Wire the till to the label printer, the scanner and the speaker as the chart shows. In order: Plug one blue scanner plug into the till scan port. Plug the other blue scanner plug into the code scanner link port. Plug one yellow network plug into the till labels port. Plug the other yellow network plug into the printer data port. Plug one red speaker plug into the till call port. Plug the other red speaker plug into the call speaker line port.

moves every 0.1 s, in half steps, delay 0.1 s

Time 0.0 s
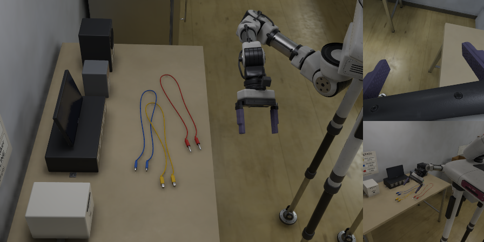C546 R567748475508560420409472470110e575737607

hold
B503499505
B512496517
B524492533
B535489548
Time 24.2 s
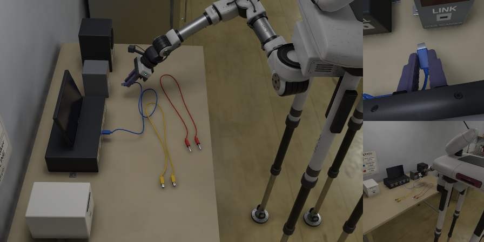C546 R453808599438578494492501600015e569727623

R462528536501514501500
R465530510501506501500
R472524500
R480516497
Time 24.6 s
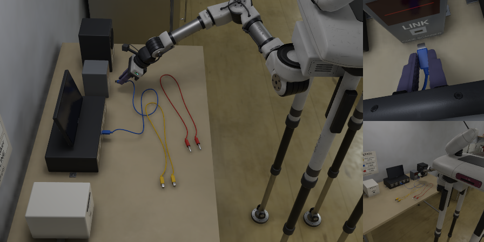C546 R446814603437578499499500600015e563732621

R490508499
hold
R500500500
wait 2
R496500499
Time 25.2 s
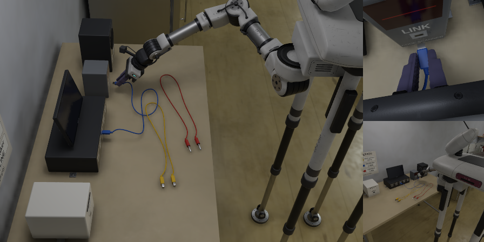C546 R444815603437578499498500600015e562733621

R490500499
R487502499
R487502499
R489502497
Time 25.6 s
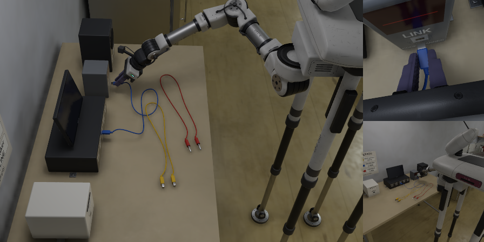C546 R442815603437578499498500600015e560734620

R490500499500502500500
R489500500
R489500500
R489500500
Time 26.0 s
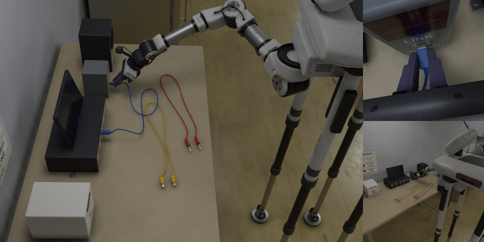C546 R440815603438578499499500600015e558735619

R486500500
R483500500
R482500499
R479500499
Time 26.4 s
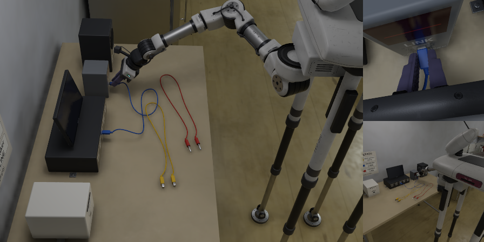C546 R439815603438579500499500600015e557735619

R479500499
R482500499
hold
hold
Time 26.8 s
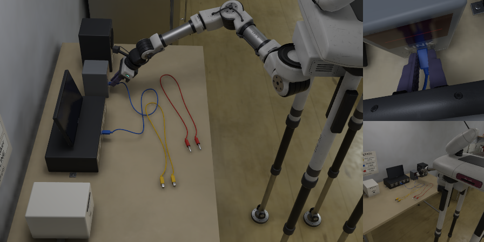C546 R438815603439579499499500600015e556736618

R493500499
R501498499
R503498500
hold
hold
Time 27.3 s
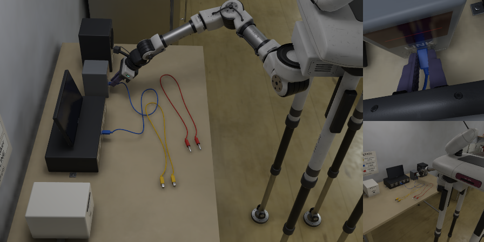C546 R438815603438578500499500600015e557735619

R501498499500500500511
hold
hold
hold
hold
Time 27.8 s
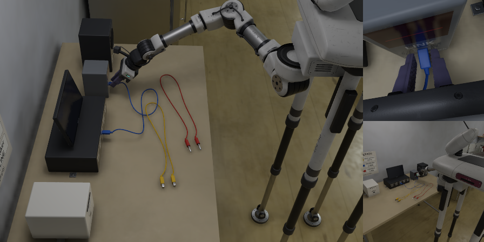C546 R439815603438578500499500600026e557735619

hold
R503496500
R508488500500498500500
R520474497500492500500
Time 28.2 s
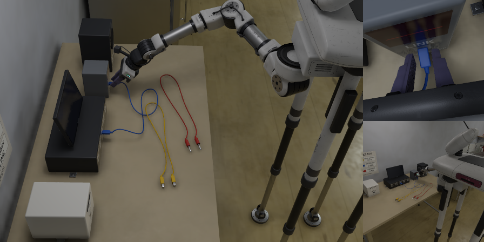C546 R439814602437578499499500600026e558734619

R534462491500484500500
R545460472500472500500
R552466445499458499500
R553480418499450499493
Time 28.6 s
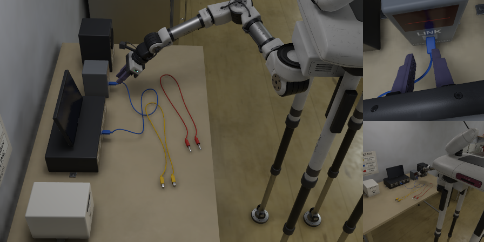C546 R448806597439578487480500598026e567732623

R550492395500446500500
R546500382500444500500
R545500381501444499500
R546502380500444497500
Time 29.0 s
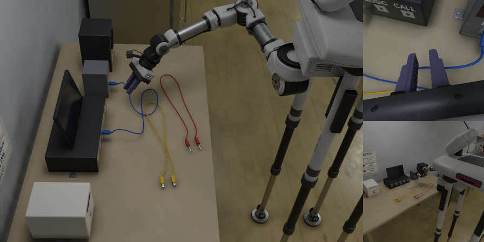C546 R458805574448578465444499583019e570737625

R546502380499444499500
R546502382499444499500
R548500384500444500500
R550500384500446500500
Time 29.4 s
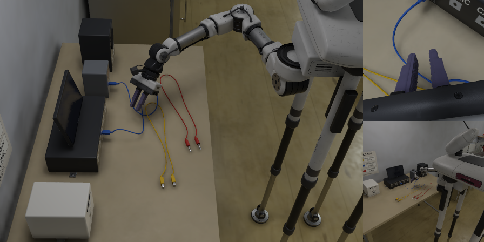C546 R468805549467579448416500554019e565744624

R550500384500446500500
R549500385500446497500
R548500387500444497500
R548502389500446500500
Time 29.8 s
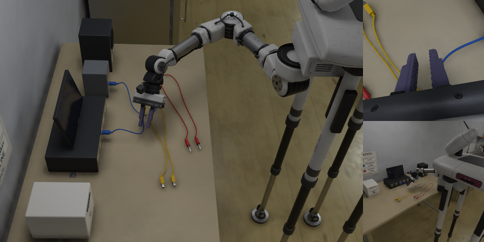C546 R479805525490579439401500516019e554749618

R549506394500450500500
R546514402500460500500
R539528412500472500500
R534540426500484500500
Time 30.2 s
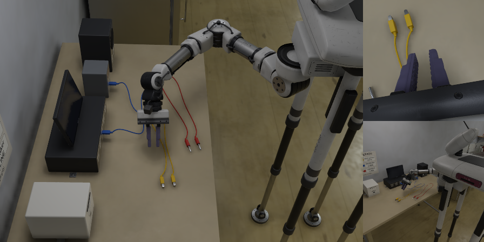C546 R488808505508579439401500487019e542753609

R529546436
R524542450
R517532466
R508518480
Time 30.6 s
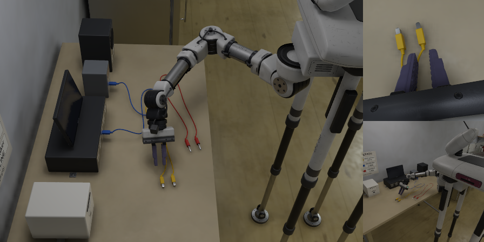C546 R493816494510579439401500484019e537756604

hold
hold
hold
R504504490499498513500
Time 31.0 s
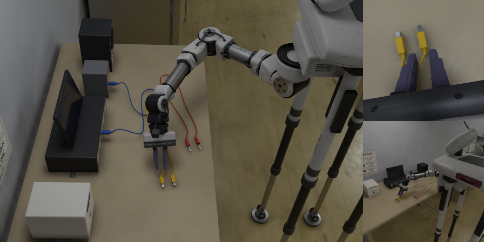C546 R494817493510579439401500484019e536757603

R508510480499498527500
R513514470499498535500
R514514469499498541500
R514514472499498535500
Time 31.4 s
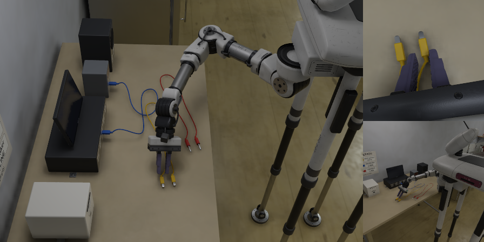C546 R496820487492578438404477483019e536753604

R510512479499498524500
R504512487499498513500
R501512493
R496508496
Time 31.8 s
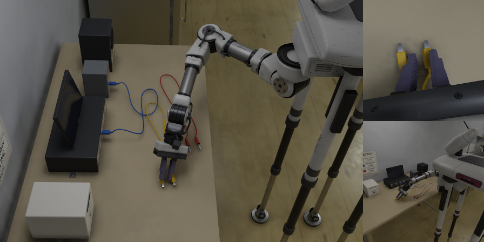C546 R497822484483576437408465482019e536753603

R490508496
R486508497
R486510497501500499497
R487510496
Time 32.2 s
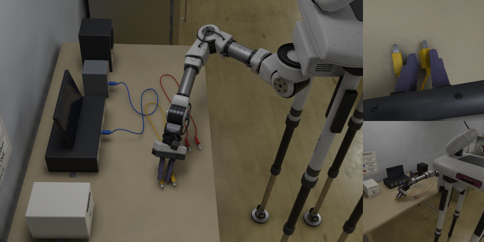C546 R495822484483576437408465482019e535753602

R492510497501500496500
R494510500499500484500
R496506501497498475497
R499506501498498470500
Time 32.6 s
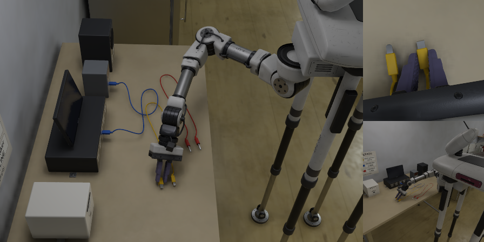C546 R494824484491577437405474482016e534755601

R500510500503500469492
R500512500506500466500
R503514500507500467493
R503514500504500479500
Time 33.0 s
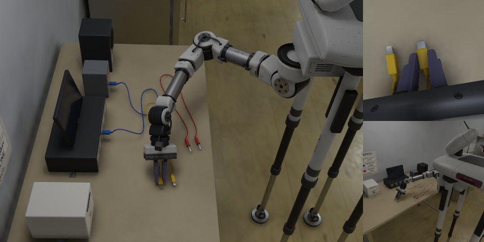C546 R493824484509578438402496481015e531759597

hold
hold
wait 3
R503504500
R501492501501502499500
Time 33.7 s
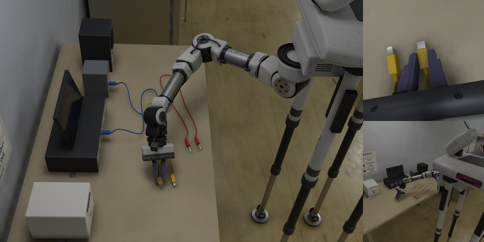C546 R493824484511578439402499481015e531759596

R496476504501512499500
R484460510500522500500
R473456518500536500500e514444523
R466460523499546501500e517432523
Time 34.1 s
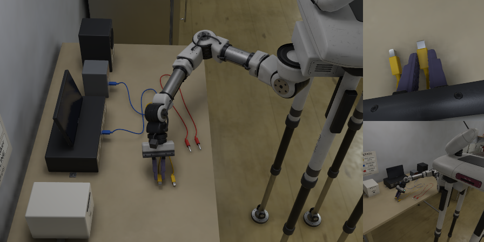C546 R491818485505579438400500492015e532752599

R463464526499552501500
R463466528499554501500
R462468530500554500500
R459474533500554500500
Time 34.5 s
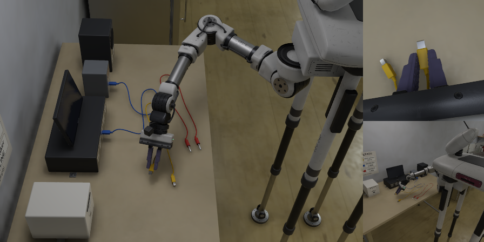C546 R484811491481578441405500530015e535735601

R456484536500554500500
R456492538500554500500
R456496541500554500500
R455496543499556501500
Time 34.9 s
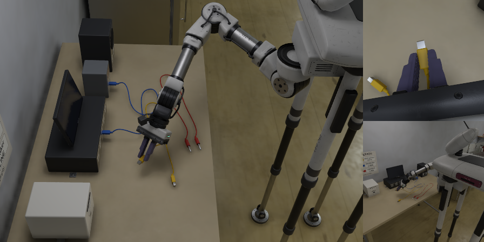C546 R475808498460579453423499564015e537728600

R455496543499556501500
R456498541499556501500
R458498543500556500500
R458498543500554500500
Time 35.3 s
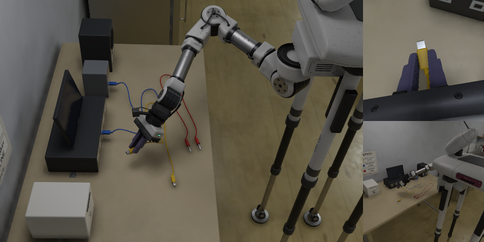C546 R465808507444578472454499589015e535734601

R458500543500552500500e480508477
R461504540500550500500
R461510531500540500500
R460518520500526500500
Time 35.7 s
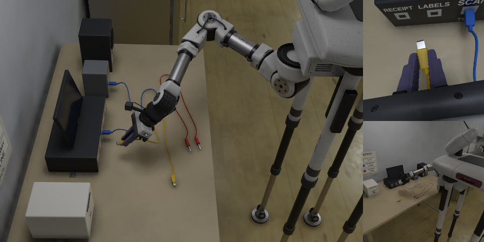C546 R457808516438578494489500599015e531736596

R459526510500514500500
R463530503
R472524500
R482514499
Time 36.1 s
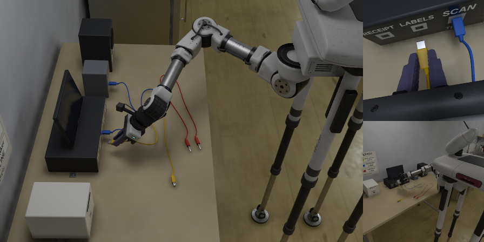C546 R448813518438578499499500600015e528741593

R492506500
hold
hold
R500500500
R496500501
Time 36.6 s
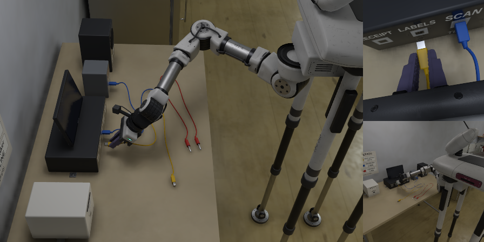C546 R447814518438578499498500600015e527742592

R490500501
R489500500500502500500
R490502499
R489500500
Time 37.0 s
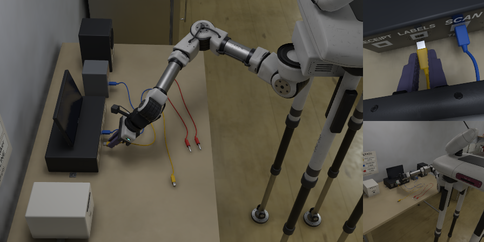C546 R445815518438578500499500600015e527742591

R489500500
R489500500
R489500500
R489500500
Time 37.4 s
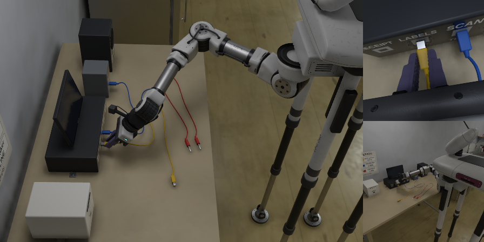C546 R443815518438578500499499600015e526742590

R489498500
R486496500
R484496501
R484496501
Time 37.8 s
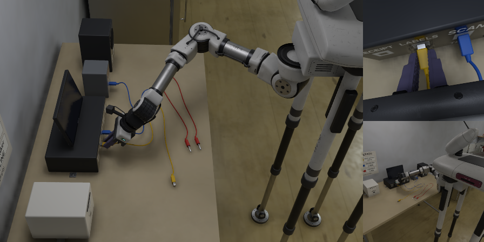C546 R441815518439579500499500600015e526743589

R482498501
R477498500
R477498500
hold
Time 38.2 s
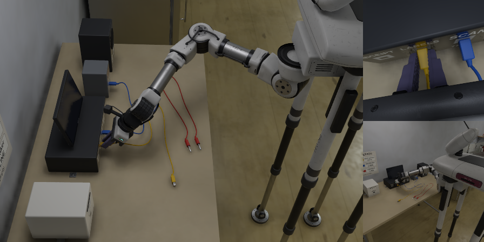C546 R440815518439579500499499600015e525743588

hold
R493498501e501494501
R503500500
R504500501
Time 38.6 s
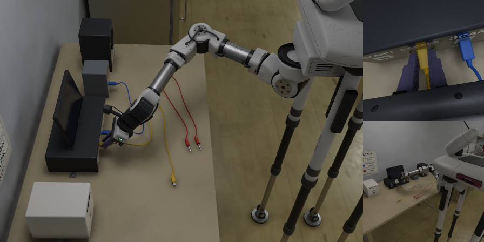C546 R440815518439579500499499600015e525742589

hold
hold
R500498500
hold
hold
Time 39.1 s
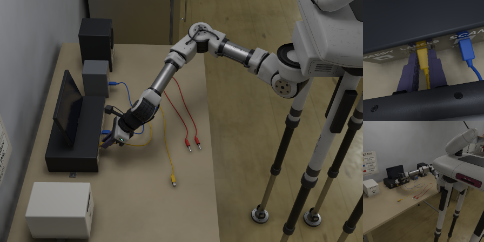C546 R440815518438578500499500600015e525742589

hold
R501500501500500500511
hold
hold
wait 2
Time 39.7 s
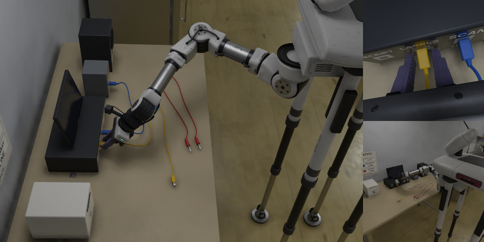C546 R440815518438578500499500600026e525742589

hold
R501496499
R507488499
R516478499500494500500
R524470498500484500500
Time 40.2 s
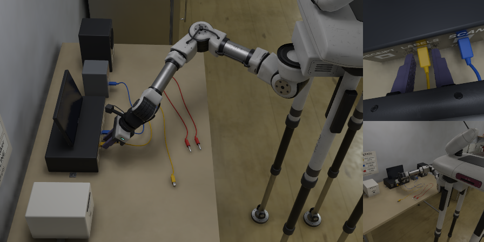C546 R442813518438578499497500600026e526741590

R530466498500474500500
R535468493500460500500
R540474489500450500493
R544484484500446500500e537476539
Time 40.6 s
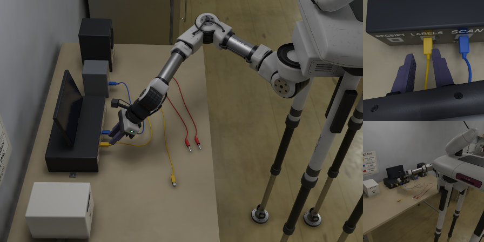C546 R449806516440578482471499596026e533735598

R547490479500446500500e533478532
R549496476500446500500e527480524
R551498474500444500500
R552500476500444500500
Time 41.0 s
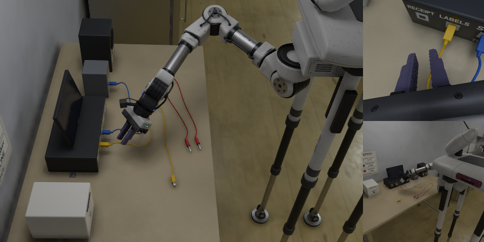C546 R459805512451578461436499577019e539731604

R552502476500444500500
R552502476501444499500
R554502477501444499500
R554500477499444499500
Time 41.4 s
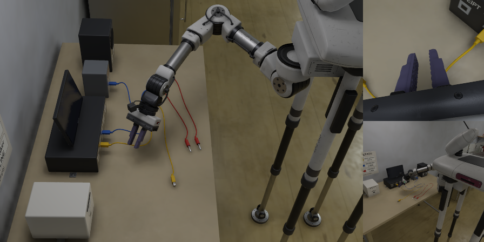C546 R470805506471579445411499546019e541736607

R555502479499444499500
R555502479501444499500
R555502479501446499500
R556504477500448500500
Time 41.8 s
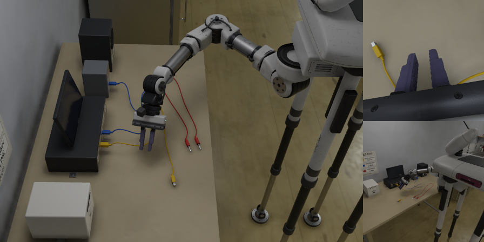C546 R482805502495578438400500508019e541747608

R559512480500454500500
R561526481500468500500
R561540481500480500500
R559548480
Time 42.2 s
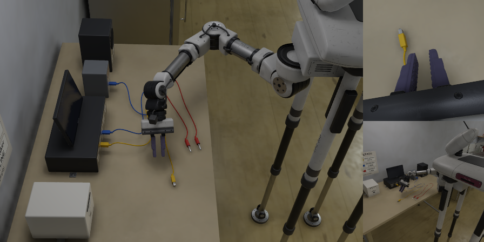C546 R495810498511578439401500483019e540753607

R554546483
R540534489
R524520493
hold
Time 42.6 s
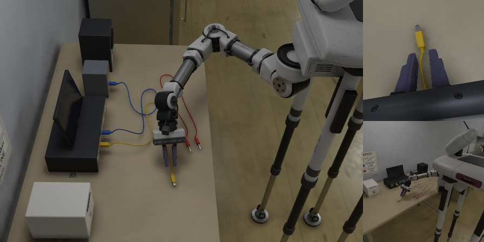C546 R503817495511578439402500482019e541755608

hold
R500500500
hold
R501502496501500504500
R506506486501500516500
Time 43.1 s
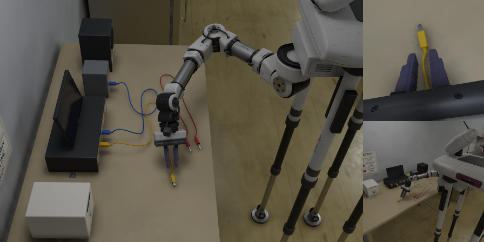C546 R504817495510578439402499482019e541755608

R510510476500498528500
R514514469499498538500
R515514467497498540500
R514514472497498531500
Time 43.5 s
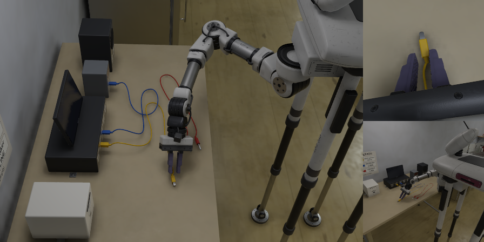C546 R506820489492578438405475481019e540751607

R508512480499500521500
R503512489499500510500
R499510496
R494510497500500500500
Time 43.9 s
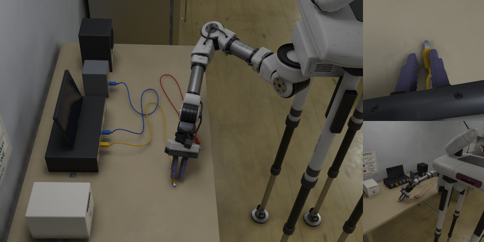C546 R507822486484576437408466481019e539752607

R487510496
R484510496
R484512496501500499497
R487512496
